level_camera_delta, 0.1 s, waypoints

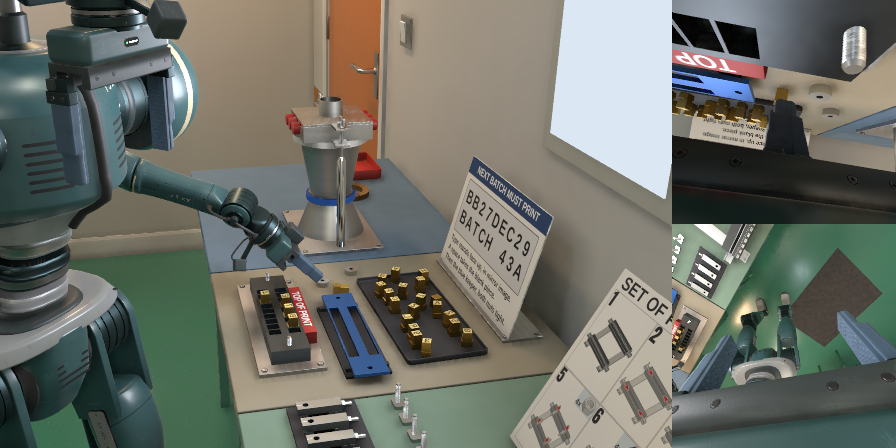R -202 229 736, 0 100 0, -46 0 -89, 110. L -37 703 1456, 69 72 9, -13 0 99, 0. Base. Camera 749, 0 38 93, 100 0 0

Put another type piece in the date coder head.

R500501500 L500500500500500501500 B501500500
